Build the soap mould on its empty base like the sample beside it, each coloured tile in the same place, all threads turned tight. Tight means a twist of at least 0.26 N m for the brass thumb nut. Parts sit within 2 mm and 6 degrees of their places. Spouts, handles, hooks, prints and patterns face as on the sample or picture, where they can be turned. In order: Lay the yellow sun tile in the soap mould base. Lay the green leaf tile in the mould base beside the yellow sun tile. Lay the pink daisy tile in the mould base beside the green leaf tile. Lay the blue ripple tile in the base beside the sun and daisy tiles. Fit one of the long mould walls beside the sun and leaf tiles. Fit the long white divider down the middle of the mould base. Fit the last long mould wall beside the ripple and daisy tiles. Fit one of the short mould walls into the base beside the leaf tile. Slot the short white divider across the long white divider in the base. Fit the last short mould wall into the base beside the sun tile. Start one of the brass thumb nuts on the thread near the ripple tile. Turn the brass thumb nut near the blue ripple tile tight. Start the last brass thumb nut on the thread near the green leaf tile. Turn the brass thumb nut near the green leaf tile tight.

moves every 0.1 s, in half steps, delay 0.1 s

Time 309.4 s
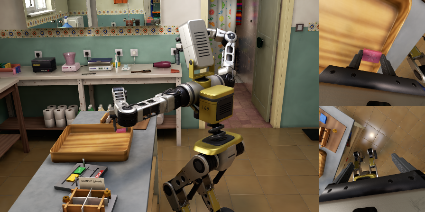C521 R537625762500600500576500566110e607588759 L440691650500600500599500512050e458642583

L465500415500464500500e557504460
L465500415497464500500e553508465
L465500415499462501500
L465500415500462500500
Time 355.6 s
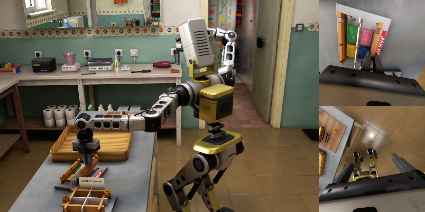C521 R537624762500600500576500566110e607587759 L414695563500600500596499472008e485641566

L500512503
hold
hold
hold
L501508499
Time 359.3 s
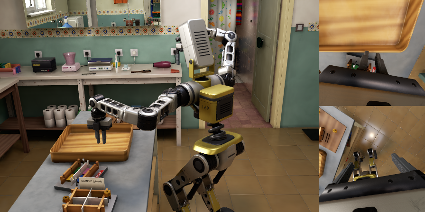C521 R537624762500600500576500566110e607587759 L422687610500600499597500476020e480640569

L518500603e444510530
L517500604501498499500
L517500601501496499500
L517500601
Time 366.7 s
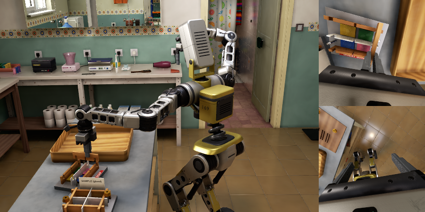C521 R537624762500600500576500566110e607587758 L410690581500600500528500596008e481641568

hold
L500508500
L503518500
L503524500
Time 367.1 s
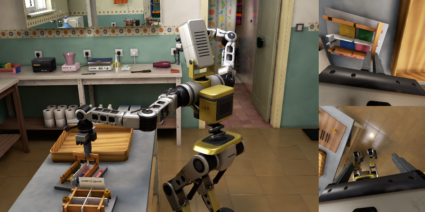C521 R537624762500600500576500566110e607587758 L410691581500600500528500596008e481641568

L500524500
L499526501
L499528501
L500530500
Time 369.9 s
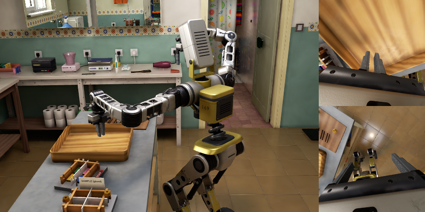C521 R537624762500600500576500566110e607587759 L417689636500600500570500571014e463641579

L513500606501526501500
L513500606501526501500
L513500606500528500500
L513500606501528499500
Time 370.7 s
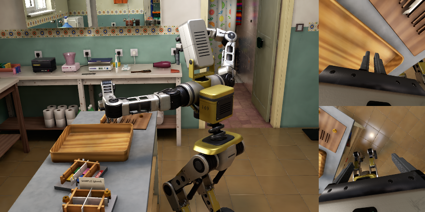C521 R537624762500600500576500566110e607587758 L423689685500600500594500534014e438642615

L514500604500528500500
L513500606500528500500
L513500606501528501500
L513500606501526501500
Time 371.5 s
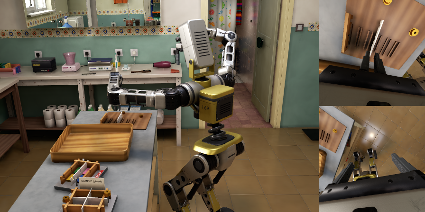C521 R537624762500600500576500566110e607587758 L428689728500600499600500497014e437642655

L504532540503510500500
L500532511
L499516501
L500502500500500500500
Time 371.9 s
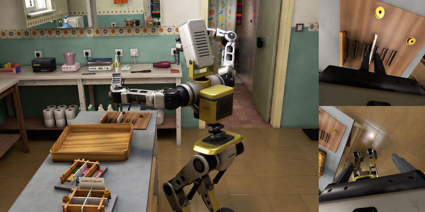C521 R537624762500600500576500566110e607587758 L429695736500600500599500489014e440644664

hold
hold
L501512501
L503526503
L503536503
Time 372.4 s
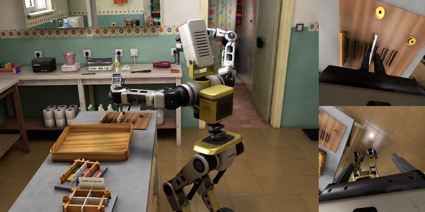C521 R537624762500600500576500566110e607587758 L429696736500600500599500489014e440644665

L501536501
L500532500
L500524500
L500514500
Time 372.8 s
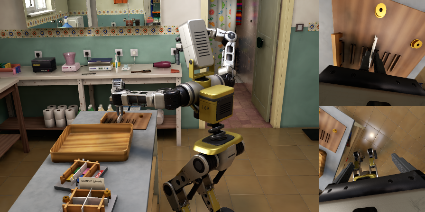C521 R537624762500600500576500566110e607587758 L430704736500600500599500489014e441648665

hold
hold
L500498500500500500486
hold
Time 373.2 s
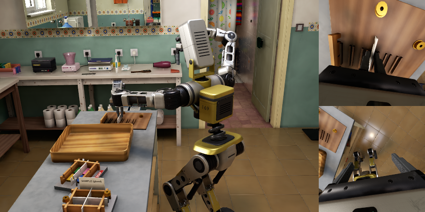C521 R537624762500600500576500566110e607587758 L430705736500600500599500489014e441649665

hold
L500500500
hold
hold
L500480500
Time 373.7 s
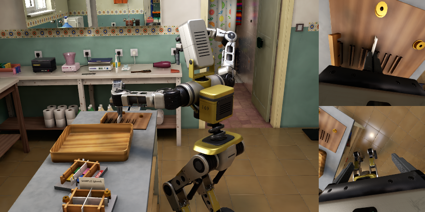C521 R537624762500600500576500566110e607587758 L430705736500600500599500489002e441648665

L500456497
L497430483500496500500
L495422465500492500500
L488436437500486500500
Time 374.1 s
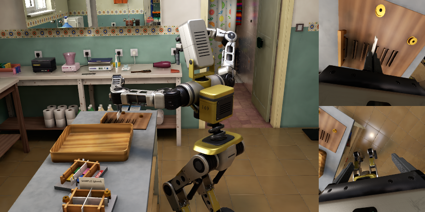C521 R537624762500600500576500566110e607587758 L429694734500600500600500491002e440645663

L484460413500480500500
L480482399499476499500
L480496396499476499500e489492398
L480500396499476499500e496496397
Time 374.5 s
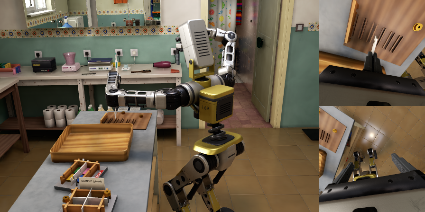C521 R537624762500600500576500566110e607587758 L426686715500600500600500507002e436641646

L480500396499474499500
L480500396499474499500
L480500396500476500500
L480500396500476500500
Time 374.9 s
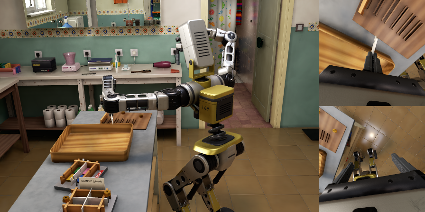C521 R537624762500600500576500566110e607587758 L421686692500600500597500526002e436641625

L480500396499476499500
L482500397499476499500
L482500397499474501500
L480500396499474501500
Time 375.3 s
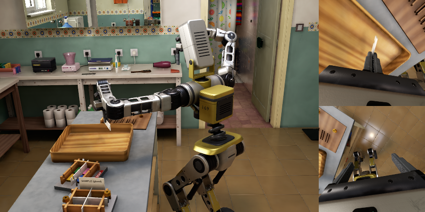C521 R537624762500600500576500566110e607587758 L417686669500600500590500543002e442642605

L480500396500476500500
L480500396500476500500
L480500396499476499500
L479500397499476499500
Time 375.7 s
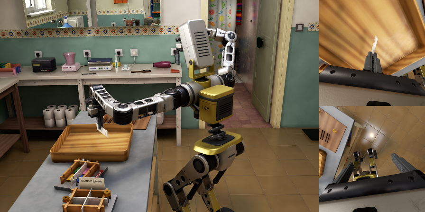C521 R537624762500600500576500566110e607587758 L413686646500600500581500559002e453642589

L479500397500474500500
L480500396499474501500
L480500396499476501500e542504465
L480500396500476500500e535506472
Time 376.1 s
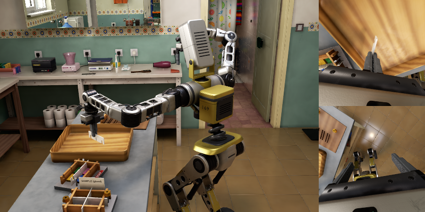C521 R537624762500600500576500566110e607587758 L409686624500600500568500573002e463641579

L480500396500476500500e533502476
L480500396499476499500e528500482
L480500396497474500500e521502487
L480500396499474501500
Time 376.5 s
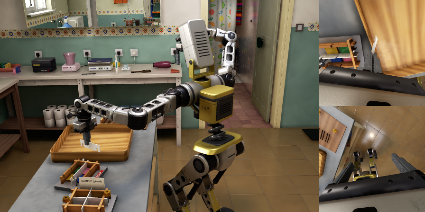C521 R537624762500600500576500566110e607587758 L404686601501600500553499585002e470641574

L480500396500476500500
L480500399500476500500
L482502403499476501500
L485506420499482501500
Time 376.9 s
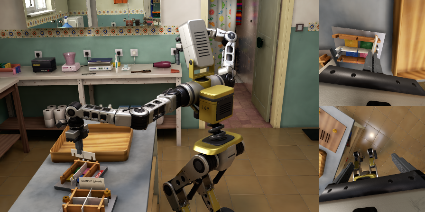C521 R537624762500600500576500566110e607587758 L400686578500600501536499593002e472641573

L487512444499488501500
L494516472497492500500
L497518492
L500512500500500500500
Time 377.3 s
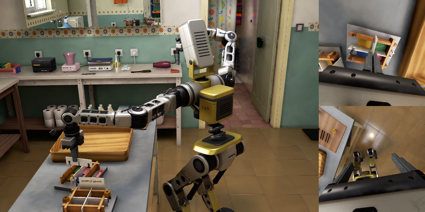C521 R537624762500600500576500566110e607587758 L398689568500600500528500596002e470640574

hold
hold
hold
L500508500e499508499
L500518500e501510499
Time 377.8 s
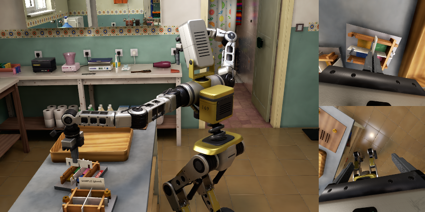C521 R537624762500600500576500566110e607587758 L398690568500600500528500596002e470641574

L500524500
L501526499
L500528500
L500530500
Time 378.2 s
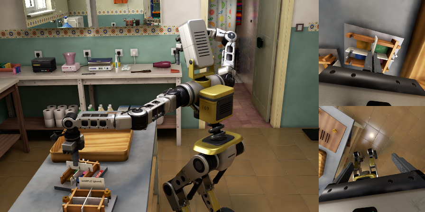C521 R537624762500600500576500566110e607587758 L399695568500600500528500596002e470642574

L500530500
L500530500
L500520500
hold
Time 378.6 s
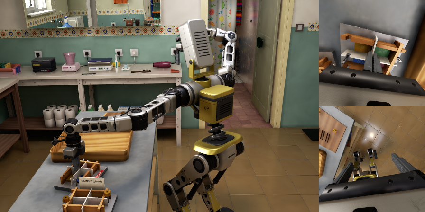C521 R537624762500600500576500566110e607587758 L399701568500600500528500596002e470643574

hold
hold
L500502500500502500510
hold
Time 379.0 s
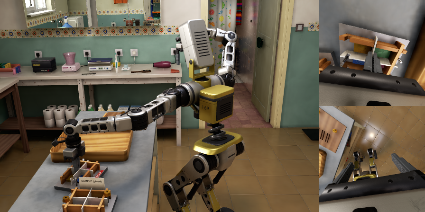C521 R537624762500600500576500566110e607587758 L399702568500600500529500596012e470643574

L500500500500500500500
hold
L500488500
L500468500
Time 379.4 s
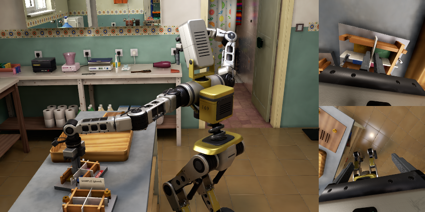C521 R537624762500600500576500566110e607587758 L399702568500600500529500596012e470643574

L500448511500496500508
L501436531500490500500e501498499
L502448559500482500500
L501476586500472500500
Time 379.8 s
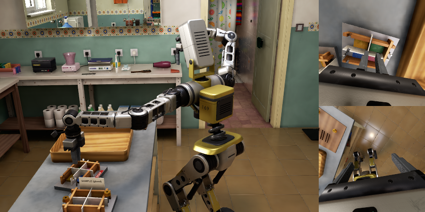C521 R537624762500600500576500566110e607587758 L399690573500600500524500597020e471642573

L503496605500468500500
L503500610500466500500
L503500610501466499500
L501500609501466499500
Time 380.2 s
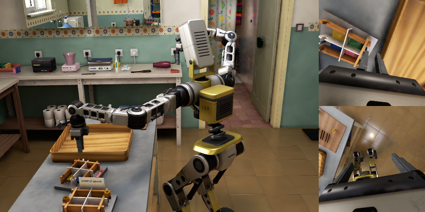C521 R537624762500600500576500566110e607587758 L399689595500600499500501600020e469641574

L503500607500464500500
L504500609500464500500
L504500609503466500500
L503500607503466500500
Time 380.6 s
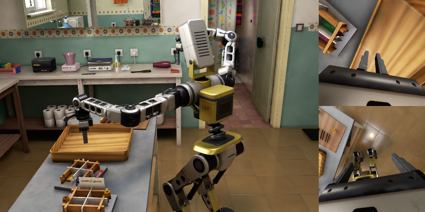C521 R537624762500600500576500566110e607587758 L400689619500600499474501597020e462641580

L503500607500464500500
L501500609500464500500
L501500609500466500500
L503500607500466500500
